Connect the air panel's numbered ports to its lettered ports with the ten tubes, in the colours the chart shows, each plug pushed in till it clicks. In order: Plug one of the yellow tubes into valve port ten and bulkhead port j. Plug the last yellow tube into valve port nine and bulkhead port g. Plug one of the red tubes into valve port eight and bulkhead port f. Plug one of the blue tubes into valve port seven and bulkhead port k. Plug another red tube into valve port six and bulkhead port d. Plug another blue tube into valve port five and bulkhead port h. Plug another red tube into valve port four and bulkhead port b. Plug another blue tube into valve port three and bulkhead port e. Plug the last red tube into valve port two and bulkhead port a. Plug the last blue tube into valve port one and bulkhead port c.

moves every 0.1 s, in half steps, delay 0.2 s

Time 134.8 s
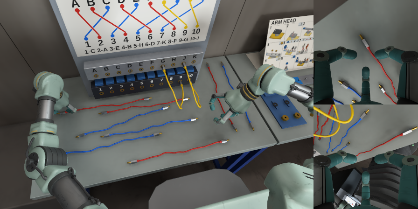C555 R563665357454589496551523417042t500471633i525514633m475515633e655635339 L397696379481597517481479596041t500529632i525486632m475486632e423649300

L484544506500496498500t500499500i499501500m501500500
L481556508500494498500i498501499m503502499
L481558508t500499500i498501500m501501500
L484550506t500500499i498501499m502501499
L490534503t500497499i495503499m504503498
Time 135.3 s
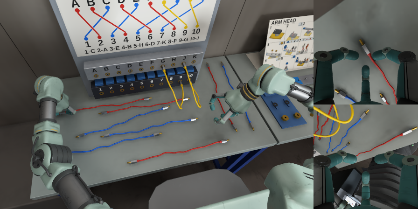C555 R563665357454589496551523417042t500471633i525514633m475515633e655635340 L394704381482597517478480595032t500524632i521488632m480488632e426651303

L498520500t500499500i499500500m501501500
L500508498t500498500i497501499m503502499
Lt500500501i501499501m498499501
Lm498499501
Lm497498502
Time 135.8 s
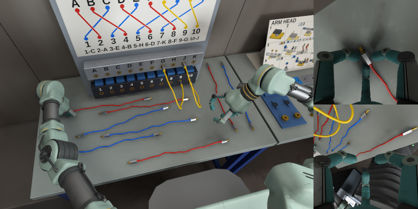C555 R563665357454589496551523417042t500471633i525514633m475515633e655635339 L392711382482597517478479595026t500522632i518489631m483490631e430652307

Li501500501m497498502
Lt500496500i497502501m502500502
Lt500495500m503501501
Lt500495500i496503500
Lt500496500i495503500m504502501
Lt500496500i497501500m503502501
Lt500500499i498501498m500501500
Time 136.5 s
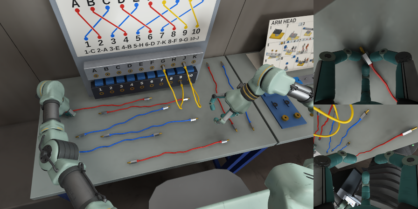C555 R563665357454589496551523417042t500471633i525514633m475515633e655635339 L392711382482597517478479595020t500517633i516491633m485491632e430652307

Lt500498498i495503496m503502498
Lt500496496i492505493m505503495
L502496496t500497498i496503497m503502498
L503488494
L505476491i500503500
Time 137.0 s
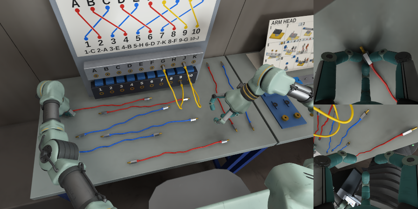C555 R563665357454589496551523417042t500471633i525514633m475515633e655635340 L392711382482597517478479595016t500518632i512491631m487492631e430652307

L513454487502500500500t500496498i501503500
L521428484504500502500t500495498i500504500m502503499
L534390477508500501500
L546358474510500503500t500495497i498504499m502504499
L557330468514498503500t500494497i497505498m502504498
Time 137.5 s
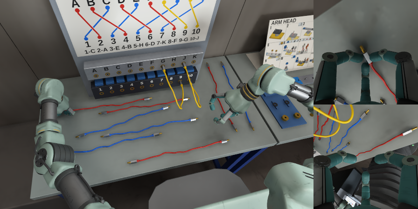C555 R563665357454589496551523417042t500471633i525514633m475515633e655635340 L393705381481597518478478595015t500517633i513492632m488492631e426652303

L565316468516498502500t500494496i497506497m503505497
L573314469516500502500t500493496
L584320474516500504500t500493496i496507497m505502498
L605336484516500504500i496507496
L626354498516500502500
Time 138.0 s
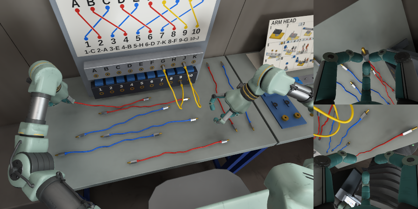C555 R563665357454589496551523417042t500471633i525514633m475515633e655635340 L407666375478593529478466592011t500516632i512492633m490497629e416639294

L650372510516500502500
L665382518516500502500
L673388520518500504500t500496497i497506496m498498501
L673390520518500502500t500497498i498505497m496497502
L673392520518500502500
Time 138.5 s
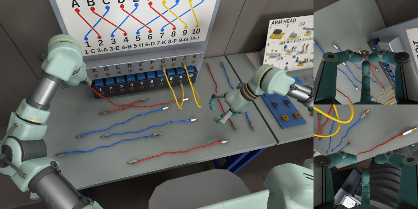C555 R563665357454589496551523417042t500471633i525514633m475515633e655635340 L433639376475588540479455587009t500515632i513491633m494497628e420622299

L671392520518500502500i497504498
L671394520518500502500
L671394520518500502500e631410550
L664398512516502502500e635420541
L654404497516502504500e629426526
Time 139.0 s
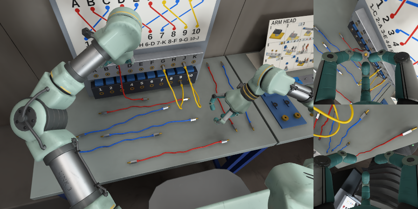C555 R563665357454589496551523417042t500471633i525514633m475515633e655635340 L475613383472580553481441579013t500515632i514492634m490494630e445594313

L631420461514502503500
L605440422510500501500
L572460375506500499500
L550476347i496504496
L533490342i495505496m501501500
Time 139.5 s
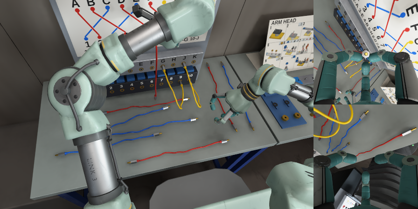C555 R564665357454589496551523417042t500471633i525514633m475515633e654635340 L504596380471574560483434573013t500515632i514492634m490494630e463579314

L523504359t500497498i494506495m502501499e494440432
L508526397t500496498i493506495m503502499
L492548434t500496497m503502498
L475572466t500495497i492507494
R496498498 L462588482
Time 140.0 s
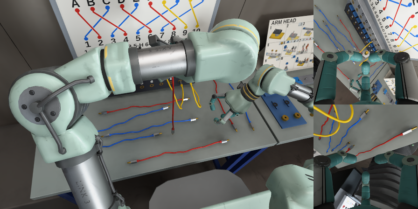C555 R564665357454589497551523417042t500471633i525514633m475515633e654635340 L513595348471573562483432571011t500515632i514492633m492495629e461562296

R485500493 L450590485t500496497i493506495
R471504489 L442584483494500499500i495506495m499499501e440554522
R448510485 L428564483490500499500t500497498i496506496m498499502
R430516481 L414546484486500497500i498505497m497498502
R414522478 L400528483484500496500
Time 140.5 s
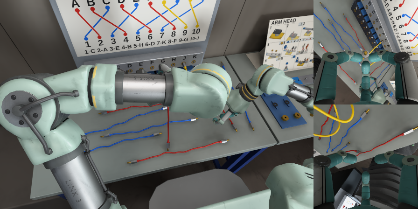C555 R562666356454589496551523417042t500471633i525514633m475515633e653635341 L505612344471574561483433572010t500515632i513491633m493496628e453568299

R409522477 L394518482482500496500
R414520478 L394514482482500496500
R426516479 L402512481482500496500
R448512485e446518523 L422508485486500497500e439550470
R469506489 L447504489490500499500
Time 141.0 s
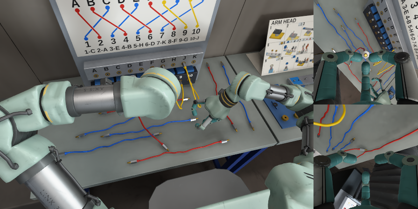C555 R544671352454589496551523417042t500471633i525514633m475515633e638638350 L484620341473582551481443580012t500515632i514492633m490494630e433580293

R487502495 L471502495
R496500496 L490498497498498500500
hold
hold
hold
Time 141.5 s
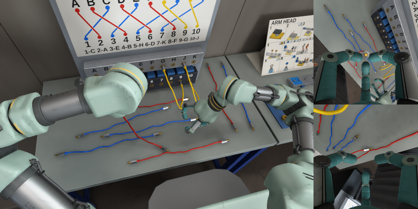C555 R537673350454589496551523417042t500471633i525514633m475515633e631640353 L472622339475586545480450584012t500515632i514492633m490494630e423587287

hold
hold
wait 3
L508492497
L518488496
L530478495
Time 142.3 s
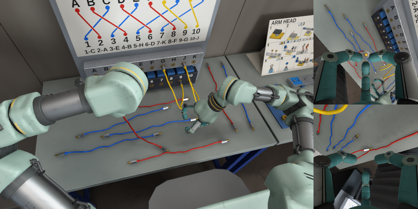C555 R537673350454589496551523417042t500471633i525514633m475515633e631640353 L472622339475586545479450584012t500515632i514492633m490494630e424587287

L542472496
L552466495
L556462497
L556464495
L552466495
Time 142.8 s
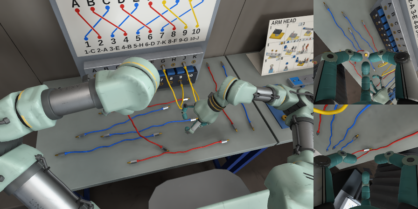C555 R536673350454589496551523417042t500471633i525514633m475515633e631640353 L479618338475586545479450584012t500515632i514492633m490494630e429581289

L540472494
L528478495
L514488497
L506494497
hold
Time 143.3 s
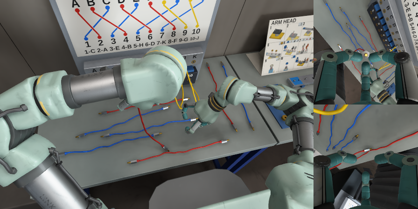C555 R537673350454589496551523417042t500471633i525514633m475515633e631640353 L489611338474586545479450584012t500515632i514492633m490494630e438572291

hold
hold
hold
L500498496
L498498496
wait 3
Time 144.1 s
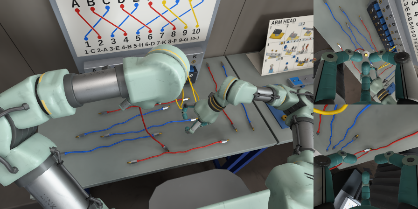C555 R537673350454589496551523417042t500471633i525514633m475515633e631640353 L490611338475586545479450584012t500515632i514492633m490494630e439572291

R491510493497506490500
R480528484494514478500
R461554470488526459500
R446576459487536443500
R435592450487544431500
R433598450491546429500
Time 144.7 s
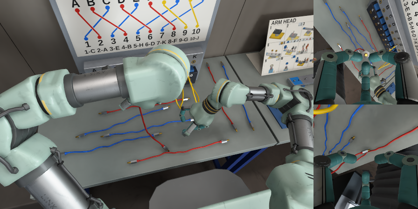C555 R534678348464593496547514413042t500471633i525514633m475515633e623637356 L490611338474586545479450584012t500515632i514492633m490494630e439572291

R437594456496542436500
R443584467499536448500
R452568484501524466500
R460552498500512482500
R472536505499504494500
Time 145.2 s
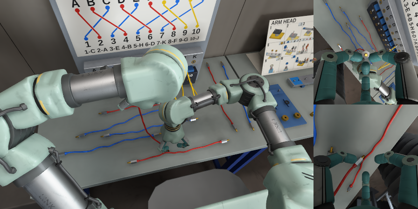C555 R521699339512599493518491402042t500471633i525514633m475515633e582630359 L489611338475586545479450584012t500515632i514492633m490494630e439572291

R480524506
hold
hold
hold
hold
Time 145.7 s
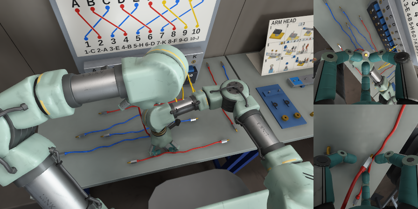C555 R515708339520598492511490401042t500471633i525514633m475515633e570634357 L489611338475586545479450584012t500515632i514492633m490494630e439572291

R502498498
hold
hold
hold
hold
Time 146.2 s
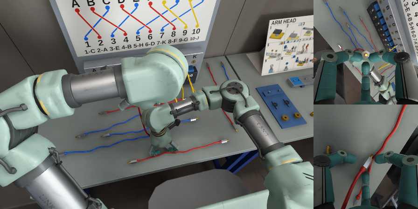C555 R515708339519598492512490401042t500471633i525514633m475515633e571634357 L489611338475586545479450584012t500515632i514492633m490494630e439572291

hold
R502498500t500510500i493496500m507496500
Rt500513500i490494500m511494500
Rt500512500i489494500m511494500
R502498498t500509500i489494500m511494500
Rt500508500i499500500m505497500
Rt500501500
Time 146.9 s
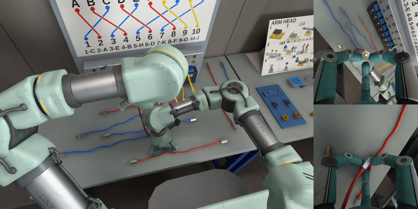C555 R515708339519598492512490401020t500483633i516509633m484509633e571634357 L489611338475586545479450584012t500515632i514492633m490494630e439572291

Rt500501496i493496495m507495494
Rt500504493i487492491m512491489
R502494498t500503495i490494494m508494493
R502486498t500505496i493496496
R504472500t500507495i493496496m509494493
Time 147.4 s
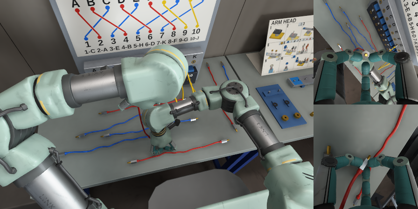C555 R515708339519598492512490401012t500484632i511506630m488507632e570634357 L489611338475586545479450584012t500515632i514492633m490494630e439572291

R508456503500496502500t500508494i492496495m510492491
R519442510500490504500 L504506498498500500500
R532430519501480506500 L504520498496500498500
R547424528501470510500 L504550502492500499500
R558418537501462512500e586468514 L502582504488500497500
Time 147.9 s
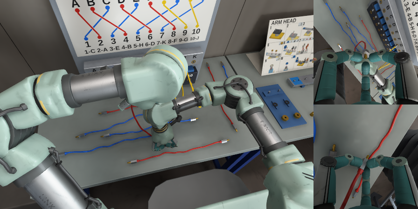C555 R516700340518598493515490402011t500484632i509505630m489507632e572630357 L489612338475586544479450584012t500515632i514492633m490494630e439572291

R564418540501458514500e595476511 L503612508482500496500e483578558
R566418542501458514500i493496496m510491491 L501632508477500494500e482596564
R566418542501458514500 L501642508475500494500t500499500i496501499m501501500e482606564
R566418542501456514500 L499646508475500494500t500499500i496500499e483614558
R562422538499458514500t500509494i494496496m509490491 L499646506477502494500t500497502i497500502m502501502e487622553
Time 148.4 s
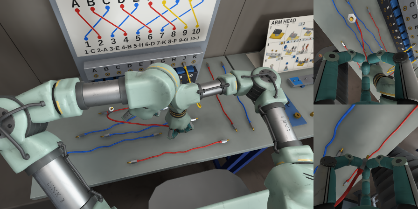C555 R529683349510600498544494410011t500484632i509505629m488507632e590622360 L489634339478592533478462590008t500512631i511496631m490494630e436584299

R556430535501464512500 L501646506477502494500i498500502e488630547
R541448526501474508500i495497498 L501646506477500494500t500497501i498501502m502501502
R525468514500484504500 L501624506480500496500t500496501i497502501m504502501
Rm510490490 L498574502488500497500t500495500i496502500m504502500
L500526500t500497500i498501500m502501500
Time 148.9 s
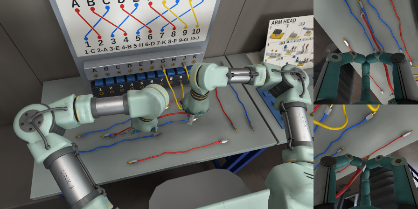C555 R540668357501600500567500426011t500483632i509504629m488506632e609618359 L489667341482597516477480595002t500509632i507496632m492495633e433609311

Lt500497498i496503497m504503497
Lt500497497i495503496m505503496
Rt500510493i496497499m510489490 L502498498i495503497
R500494498 L500498498t500498498i496502497m504502497
R498482496 Lt500505499i503498499m497498499
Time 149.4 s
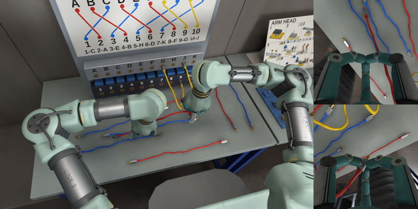C555 R541667357500600500568500427011t500483632i509504629m488506632e610617359 L489673341483598512477484596000t500508633i507496634m493496634e433617312

R493464491 Lt500514500i513493499m487493499
R488440483t500510492i497497498m510489489 L496496496500502498500t500519500i516490499m483491499
R486420477 L485492493501506492500t500517501i516491500m484491500
R482406476500498502500i498497499 L464488485502514482500
R482408478 L444484479503520472500
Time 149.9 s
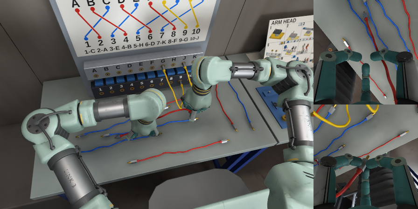C555 R539660356500600500568500427011t500483632i509504629m488506632e609613358 L489674341483598512478484596027t500523633i518490632m482490632e433618312

R482426482 L425480475504528461500
R489452487 L415478472506532457500t500500499
R495478492t500511492i499498500m510488489 L409478471508534455500
R500502498 L413478472510534455500
R506524503 L425480475510532459500
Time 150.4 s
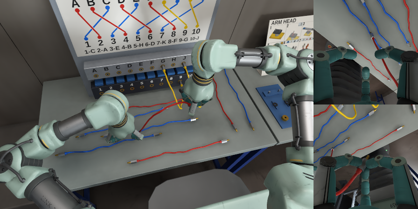C555 R536645352500600500569500428011t500483632i509504629m488506632e606599355 L475670337511598516492485598042t500529633i525486633m475486633e415629293

R515540509 L446484481511528465500
R525548512 L479492492508520475500
R535546513 L514500501505512485500
R545540512t500511491i499498501m510489489 L549510509
R553532513 L572514515
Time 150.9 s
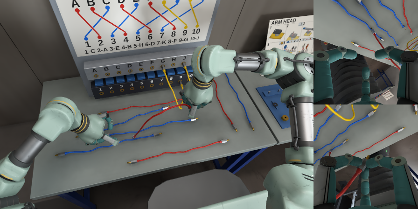C555 R538651354500600500569500428011t500483632i509504629m487505632e607603356 L463667332541590517507478597042t500529633i525486633m475486633e404640268

R555522513 L584518516
R553518509 L586518516
R541510506 L582518516
R530508503 L572516515e534526561
L555510511
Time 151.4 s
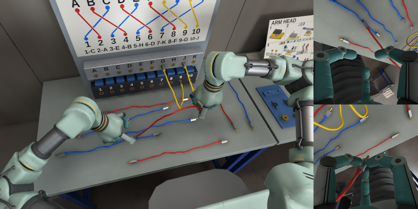C555 R550658357499600500569500428012t500483632i510503631m487506632e619611356 L481671337542589517508478597042t500529633i525486633m475486633e409644281

R508500499 L539508506
L522502502
hold
hold
hold
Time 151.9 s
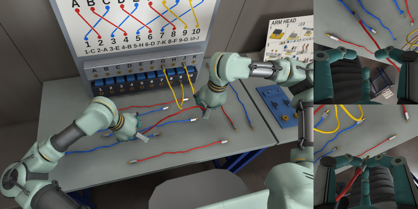C555 R552659358500600500569500428012t500483632i510503631m487506632e621611355 L489673339542589517508478597042t500529633i525486633m475486633e413647288

hold
hold
L502498500
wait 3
R508502499
R516508502
R529516505
R535520507
R535520505
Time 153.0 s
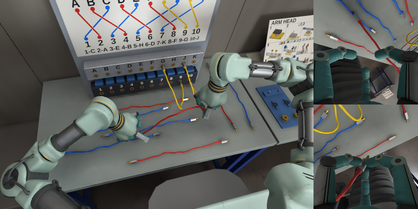C555 R552660358500600500569500428012t500483632i510503631m487506632e622612355 L489674339542589517508478597042t500529633i525486633m475486633e414647288

R528516503
hold
hold
R502498498
hold
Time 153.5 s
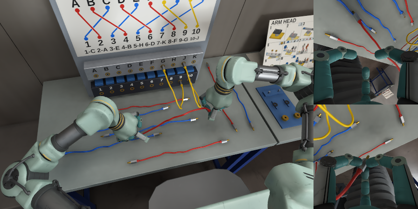C555 R559664359499600500569500428012t500483632i510503631m487506632e628616354 L489673339542589517508478597042t500529633i525486633m475486633e414647288

hold
L496512502503502506500
L489530509506502516500
L479558516511506529500
L474578523514506541500
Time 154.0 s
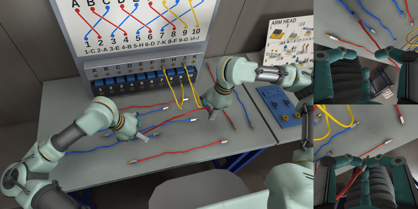C555 R559664359500600500569500428012t500483632i510503631m487506632e628616354 L489674339541589517508477597042t500529633i525486633m475486633e414647288

L469596529515508549500
L469602531515510551500
L479594530512510545500
L493580527510508537500
L510558523506504525500e541542532
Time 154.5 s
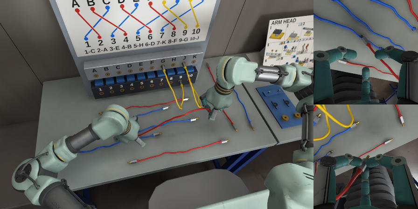C555 R559664359500600500569500428012t500483632i510503631m487506632e628616354 L481694346512596525523473594042t500529633i525486633m475485633e419655293

L524542518
L529524513
L523514508
L514506503
hold
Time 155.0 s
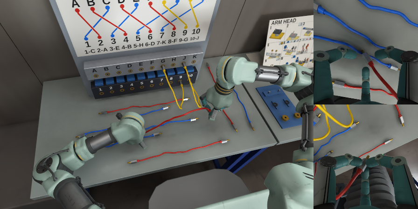C555 R559664359500600500569500428012t500483632i510503631m487505632e628616354 L483706350498596528529474592042t500529633i525486633m475485633e425662298

hold
L500496498
hold
hold
hold
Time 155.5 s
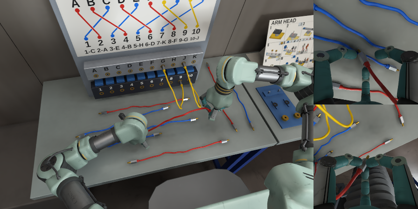C555 R559664359500600500569500428012t500483632i510503631m487505632e628616354 L485707351499596528529474592042t500529633i525486633m475485633e427662299

hold
Lt500497500i498501500m502501500
Lt500488500i490505500m509505500
Lt500488500i490506500m510506500
Lt500489500i489506500m510506500
Lt500492500i490506500m511506500
Lt500493500i495503500m505503500
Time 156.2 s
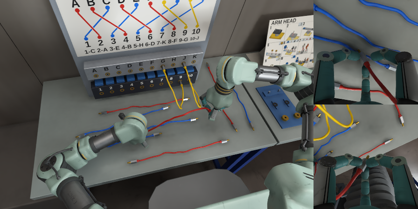C555 R559664359500600500569500428012t500483632i510503631m487505632e628616354 L485707351499596528529474592023t500518633i518490633m482490633e427662299

Lt500502498i498501498m502501498
Lt500497494i492504493m508506492
Lt500492491i486508488m515510486
L502490498t500492494i489507491m512509490
R500496498 L502480498t500493495i493504495m510508492
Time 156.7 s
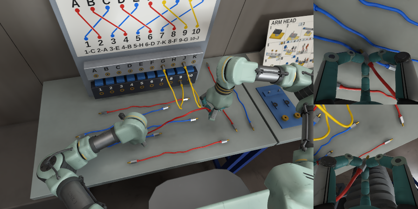C555 R559664359500600500569500428012t500483632i510503631m487505632e628616354 L485707351499596528529474592011t500516631i509495629m488492632e427662299

R496490502506498501500 L504462502504496502500i495502498
R493482509512494503500 L507448507508492501500i498500501m508510492
R482468520525488508500 L518440522522482500500t500492495m508511491
R471452535539480512500 L528442540538470498500
R462438546554474515500e487508507 L544450560558458498500e548512542
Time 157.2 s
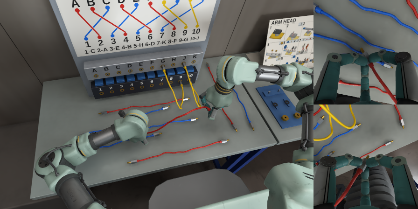C555 R558663361499600504570504429012t500483632i510503631m487505632e628616354 L485700352497595531527471592007t500516631i505498626m489491632e426658301

R457428554562470516500 L553458575572452499500t500492494i500499502m508512490
R457432558564472514500t499512491i497498498m512489488 L554468581578458499500i499500502m509513489
R462442562561474512500t499513490i495497496m513488486 L544478582576468497500t500490492i498501500m511514487
R470456563559478508500t499514489i493496495m515487485 L528490580572480495500t500489491i496502498m512515485
R474468563555480507500t499515489i492496495m515486484 L515500577568490494500t500488491i495503498m513515484
